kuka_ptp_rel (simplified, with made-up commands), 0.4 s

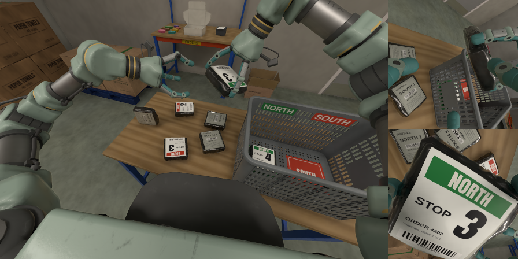R joints 103 23 -76 77 -110 112 70, 558 -42 1069, 4 36 -93, -68 69 24, 142, tips 0 -76 148, 73 39 145, -71 39 146. L joints 72 55 -52 121 -108 57 -14, 522 108 1075, 48 -78 -40, 14 -38 91, 94, tips 0 54 147, 48 -28 147, -48 -27 147. Torso joints 281. Base. Camera 102 12 1311, 63 9 -77, 14 -99 0

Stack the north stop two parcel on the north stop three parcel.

R: PTP_REL {A1 1.59, A2 5.29, A3 -3.02, A4 6.32, A5 1.04, A6 1.11, A7 -15.30}
R: GRIP(128.7)
L: PTP_REL {A1 4.75, A2 1.49, A3 -4.46, A4 -7.67, A5 2.64, A6 12.67, A7 -1.99}
L: GRIP(101.6)
L: SET_index({index_x 0.3, index_y 0.4, index_z -1.0})
